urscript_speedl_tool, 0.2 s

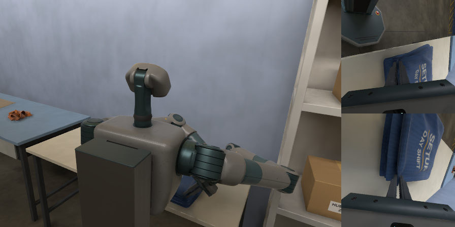R 233 787 1217, -57 77 29, -68 -64 36, 8. L 123 788 1004, -57 77 29, -68 -64 35, 8. Base. Camera 1664, 1 32 95, 100 -5 0

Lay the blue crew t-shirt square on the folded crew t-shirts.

speedl(in_tool([-0.002, 0.004, -0.013, 0.03, -0.01, 0.00]), a=5) # right
rq_move(244) # right
speedl(in_tool([0.001, 0.008, -0.016, 0.00, 0.00, 0.00]), a=5) # left
rq_move(245) # left
set_base([0.000, 0.000, 0.00])
